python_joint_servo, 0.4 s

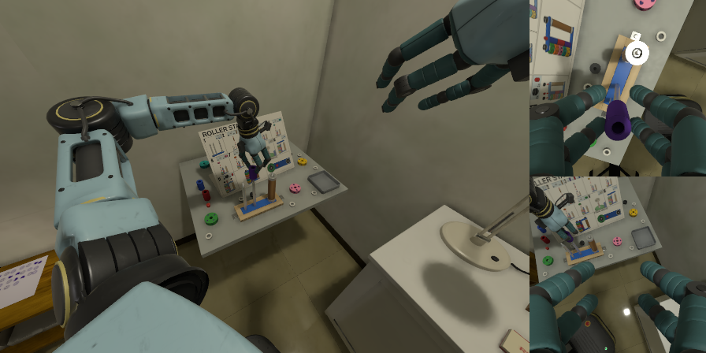R joints 131 19 -80 85 -69 76 -64, 447 75 532, 42 50 -76, 76 -65 0, 42, tips 19 -29 131, 19 29 131, -19 29 131, -19 -28 131. L joints -33 107 34 104 -80 78 -68, 473 399 226, 17 -1 -98, -4 -100 0, 21, tips 19 19 131, 19 -19 131, -19 -18 131, -19 19 132. Torso joints 658. Base. Head 40 41. Camera 117 56 606, 57 49 -66, 65 -76 0
right.servo_j([2.281, 0.329, -1.403, 1.478, -1.207, 1.328, -1.109])
right.gripper.move(0.042)
right.move_thumb(0.019, -0.029, 0.131)
right.move_index(0.019, 0.029, 0.131)
right.move_middle(-0.019, 0.029, 0.131)
right.move_ring(-0.019, -0.028, 0.131)
left.servo_j([-0.571, 1.869, 0.601, 1.817, -1.392, 1.354, -1.195])
left.gripper.move(0.021)
left.move_thumb(0.019, 0.019, 0.131)
left.move_index(0.019, -0.019, 0.131)
left.move_middle(-0.019, -0.018, 0.131)
left.move_ring(-0.019, 0.019, 0.132)
torso.move(0.658)
base.move(0.000, 0.000, 0.000)
head.move(0.706, 0.720)

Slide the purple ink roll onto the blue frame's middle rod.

right.move_middle(-0.019, 0.028, 0.131)
right.move_ring(-0.019, -0.029, 0.131)
left.servo_j([-0.623, 1.862, 0.563, 1.830, -1.431, 1.271, -1.187])
left.move_middle(-0.019, -0.008, 0.128)
left.move_ring(-0.019, 0.008, 0.128)
